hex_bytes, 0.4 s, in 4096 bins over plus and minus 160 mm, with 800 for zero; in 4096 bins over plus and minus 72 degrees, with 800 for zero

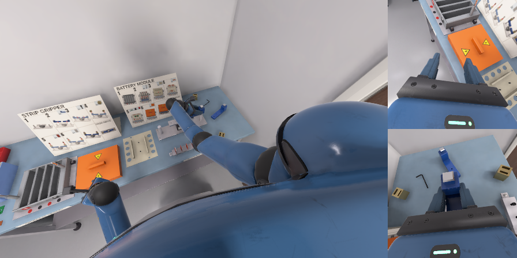R 38 684 609, 74 59 31, 39 0 -92, 36. L -457 629 92, -73 67 14, 19 0 98, 59. Base. Camera 809, 0 83 55, 100 0 0

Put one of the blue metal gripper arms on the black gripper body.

7AB7FF844800800800FFF8008008008008008005F3800800800
